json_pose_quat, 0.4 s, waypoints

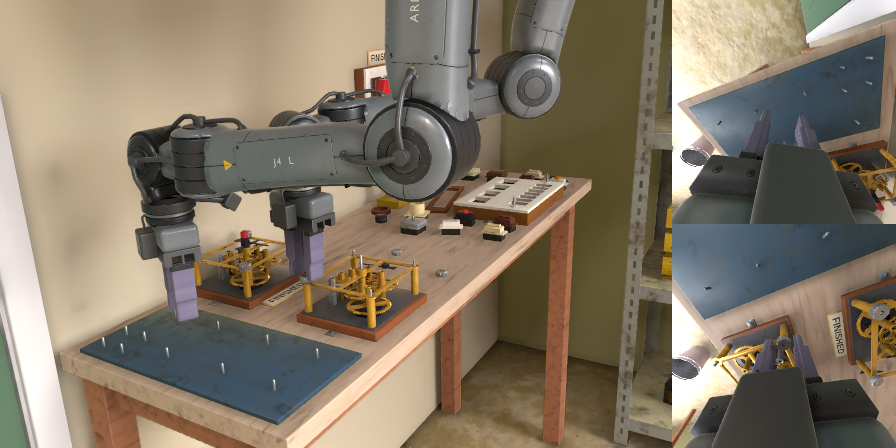R 348 68 81, 0 0 -100, 99 -16 0, 28. L 408 271 89, 0 0 -100, 87 -50 0, 37. Base. Camera -260 836 455, 55 -78 -30, -82 -56 -6
{"right": {"position": [0.348, 0.068, 0.081], "rotation": [0.001, 0.763, 0.646, -0.001], "gripper": 0.028}, "left": {"position": [0.408, 0.271, 0.089], "rotation": [0.000, -0.866, -0.501, 0.000], "gripper": 0.037}, "base": [0.000, 0.000, 0.000]}

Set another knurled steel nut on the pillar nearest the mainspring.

{"right": {"position": [0.352, 0.030, 0.103], "rotation": [0.001, 0.766, 0.643, -0.001], "gripper": 0.037}, "left": {"position": [0.408, 0.270, 0.090], "rotation": [-0.001, -0.867, -0.498, -0.002]}}
